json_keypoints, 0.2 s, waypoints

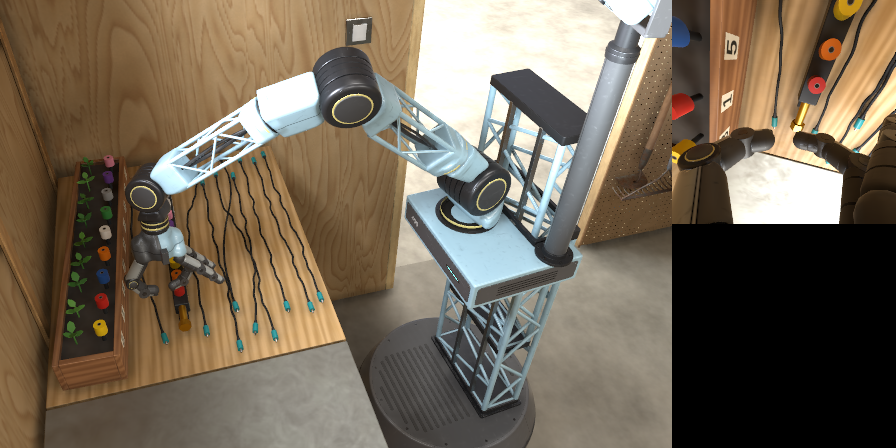R 829 -45 995, 8 11 -99, -99 -13 -9, 21, tips 0 -23 158, 30 124 157, 0 21 160, -30 125 157. Base. Camera 822 1015 2073, -28 -70 -66, -93 36 2
{"arm": {"points": [819.4, -58.9, 1114.3, 849.0, -42.7, 997.3, 808.1, -48.1, 993.6], "thumb": [0.0, -23.4, 157.8], "index": [30.3, 124.5, 157.2], "middle": [0.0, 21.4, 160.0], "ring": [-30.3, 124.7, 156.8]}, "base": [0.0, 0.0, 0.000]}

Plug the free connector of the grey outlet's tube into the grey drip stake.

{"arm": {"points": [840.1, -21.6, 1097.5, 860.0, -3.6, 978.7, 818.8, -5.1, 978.7], "thumb": [0.0, -23.1, 158.1], "index": [30.3, 123.9, 157.6], "middle": [0.0, 21.5, 159.9], "ring": [-30.3, 125.3, 156.7]}}
